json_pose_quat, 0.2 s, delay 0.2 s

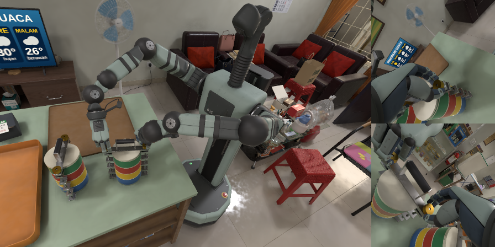R 601 -162 212, -1 0 -100, 40 91 -1, 21, tips 9 22 104, 21 56 105, 6 57 105, -8 35 47. L 479 -81 212, 0 0 -100, 24 97 0, 21, tips 16 -22 105, 20 -58 106, 4 -55 105, -9 -35 48. Base. Camera 775 330 810, -59 -45 -67, -71 69 15
{"right": {"position": [0.601, -0.162, 0.212], "rotation": [0.006, -0.206, -0.978, 0.004], "gripper": 0.021, "thumb": [0.009, 0.022, 0.104], "index": [0.021, 0.056, 0.105], "middle": [0.006, 0.057, 0.105], "ring": [-0.008, 0.035, 0.047]}, "left": {"position": [0.479, -0.081, 0.212], "rotation": [0.002, 0.121, 0.993, -0.001], "gripper": 0.021, "thumb": [0.016, -0.022, 0.105], "index": [0.020, -0.058, 0.106], "middle": [0.004, -0.055, 0.105], "ring": [-0.009, -0.035, 0.048]}, "base": [0.000, 0.000, 0.000]}

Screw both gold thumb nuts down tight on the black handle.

{"right": {"position": [0.602, -0.161, 0.212], "rotation": [0.006, 0.032, -0.999, 0.005], "gripper": 0.030, "thumb": [0.009, 0.019, 0.104], "index": [0.021, 0.061, 0.105], "middle": [0.006, 0.060, 0.105], "ring": [-0.008, 0.034, 0.050]}, "left": {"position": [0.478, -0.079, 0.212], "rotation": [0.001, -0.116, 0.993, -0.001], "gripper": 0.031, "thumb": [0.014, -0.017, 0.105], "index": [0.020, -0.061, 0.106], "middle": [0.005, -0.061, 0.105], "ring": [-0.009, -0.034, 0.052]}}
